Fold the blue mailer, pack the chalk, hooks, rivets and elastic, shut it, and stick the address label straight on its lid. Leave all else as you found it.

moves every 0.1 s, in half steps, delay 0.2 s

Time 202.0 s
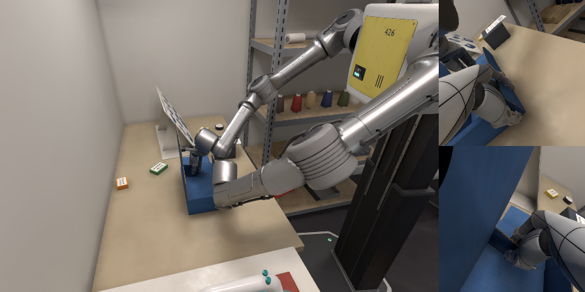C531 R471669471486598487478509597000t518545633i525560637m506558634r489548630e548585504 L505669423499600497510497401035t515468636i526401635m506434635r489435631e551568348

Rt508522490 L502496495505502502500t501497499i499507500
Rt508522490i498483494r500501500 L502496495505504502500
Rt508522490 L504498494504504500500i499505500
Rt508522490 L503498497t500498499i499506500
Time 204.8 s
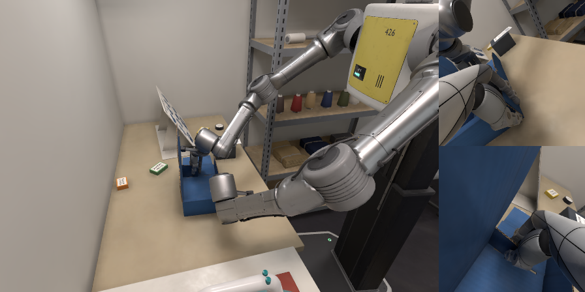C531 R471669471486598487478509597000t518545633i524560637m506558634r489548630e548585504 L504668420499599512509512401018t515471635i525439637m506433636r489435631e558576342

Rt508522490 Lt505460483i497516492m500512495r500505498
Rt508522490 L501496502503500501500t505460481i497515492m500511495r500505498
Rt507522490i498482493 Lt503467483i496515492m500509496
Rt507521490 Lt502469484i496510495m499512495r500504499
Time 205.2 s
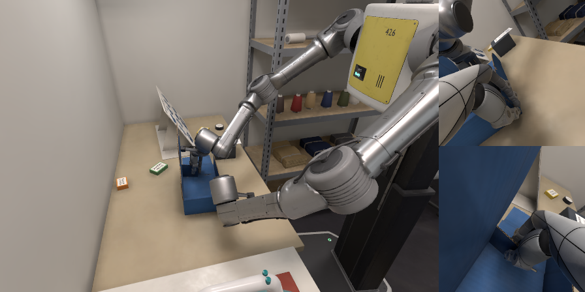C531 R471669470486598488478509597000t518546633i524561638m506558634r489548630e548585504 L505668419499599513509513401001t517460633i525447633m506438633r489438630e560576342

Rt507521490i497481493 Lt502469485m499513495r500505498
Rt508521490i496480492 Lt502469484i498512494
Rt508521490 Lt502468484i499512495r500505498
Rt508521490i495480492 L497500508497498499500t502468484
Rt508521490i494479492 L497502508493498499500t501468484
